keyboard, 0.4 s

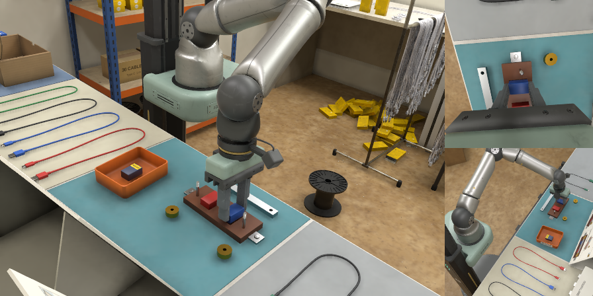R 47 502 601, 2 100 -9, -70 -6 -71, 39. Base. Camera 1337, 3 52 85, 100 -5 0

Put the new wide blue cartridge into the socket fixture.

> f2 w4 i2 j1 x10
